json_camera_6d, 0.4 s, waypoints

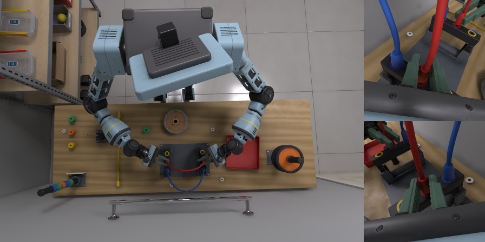R -88 226 1281, 84 41 36, -40 91 -10, 17. L 106 228 1284, -80 45 39, -45 -89 9, 18. Base. Camera 1441, 1 -10 -99
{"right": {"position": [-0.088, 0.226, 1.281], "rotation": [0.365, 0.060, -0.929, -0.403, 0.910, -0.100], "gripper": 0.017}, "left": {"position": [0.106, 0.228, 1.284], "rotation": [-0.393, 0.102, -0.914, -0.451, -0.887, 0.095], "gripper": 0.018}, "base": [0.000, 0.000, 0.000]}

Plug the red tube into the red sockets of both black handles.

{"right": {"position": [-0.087, 0.230, 1.304], "rotation": [0.374, 0.069, -0.925, -0.401, 0.911, -0.094], "gripper": 0.000}, "left": {"position": [0.106, 0.230, 1.309], "rotation": [-0.396, 0.109, -0.912, -0.450, -0.889, 0.089], "gripper": 0.000}, "base": [0.000, 0.000, 0.000]}
